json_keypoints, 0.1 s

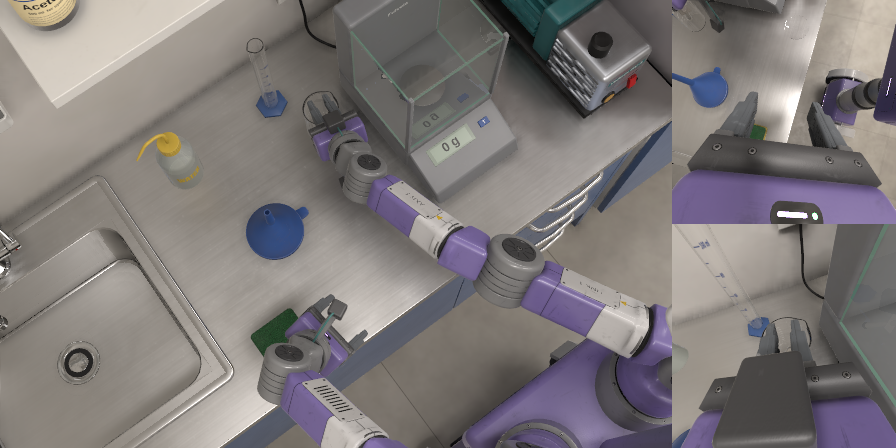R 794 34 102, 89 -17 -42, -18 -98 0, 21. L 412 252 200, 20 -57 -80, -98 -13 -16, 70. Camera 149 361 1647, 27 -13 -95, -58 -81 -5
{"right": {"points": [687.1, 54.0, 152.3, 798.0, 53.8, 102.1, 790.5, 14.0, 102.1]}, "left": {"points": [387.5, 320.5, 295.3, 367.9, 246.3, 192.6, 456.2, 257.9, 207.0]}}

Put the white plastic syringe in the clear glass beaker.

{"right": {"points": [687.1, 54.0, 159.3, 798.8, 57.8, 109.1, 789.8, 10.0, 109.1]}, "left": {"points": [387.5, 320.5, 295.3, 367.9, 246.4, 192.6, 456.2, 257.9, 207.0]}}
